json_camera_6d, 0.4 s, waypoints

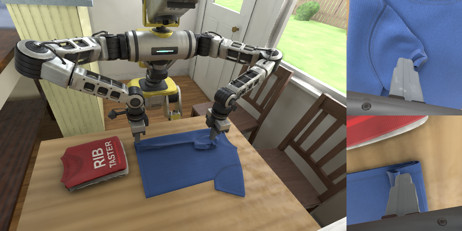R -149 100 745, -8 78 62, -33 -61 72, 0. L 173 95 792, -8 78 63, 33 61 -72, 0. Base. Camera 1395, 9 -77 -64
{"right": {"position": [-0.149, 0.100, 0.745], "rotation": [-0.939, 0.151, -0.308, -0.334, -0.605, 0.722], "gripper": 0.000}, "left": {"position": [0.173, 0.095, 0.792], "rotation": [0.941, -0.146, 0.307, 0.329, 0.614, -0.717], "gripper": 0.000}, "base": [0.000, 0.000, 0.000]}

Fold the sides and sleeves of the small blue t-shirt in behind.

{"right": {"position": [-0.152, 0.110, 0.759], "rotation": [-0.939, 0.150, -0.309, -0.335, -0.602, 0.725], "gripper": 0.000}, "left": {"position": [0.170, 0.104, 0.807], "rotation": [0.941, -0.144, 0.308, 0.329, 0.613, -0.719], "gripper": 0.000}, "base": [0.000, 0.000, 0.000]}
